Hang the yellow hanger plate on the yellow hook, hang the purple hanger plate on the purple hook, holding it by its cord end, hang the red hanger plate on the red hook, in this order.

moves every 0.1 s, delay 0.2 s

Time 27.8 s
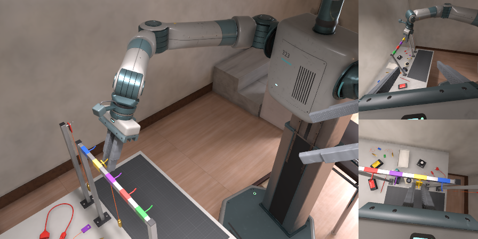C540 R447672400470591473434500575019e478618503 L570615373429561535544499590128e661642324

hold
hold
hold
hold
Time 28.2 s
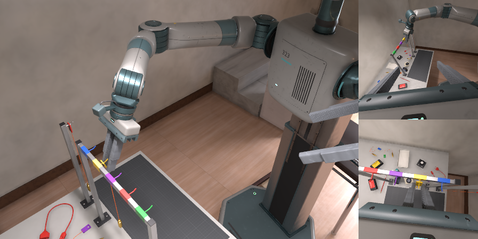C540 R447672400470591473434500575019e478618503 L570615373429561535544499590128e661642324

hold
hold
R500499502500500500513
hold
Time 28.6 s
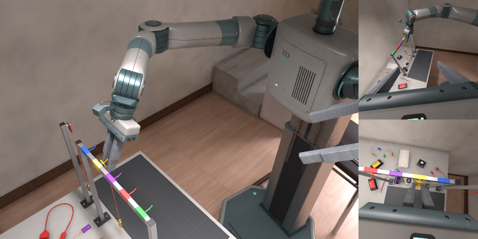C540 R447672400470591473434500575019e478618503 L570615373429561535544499590128e661642324

hold
hold
hold
hold
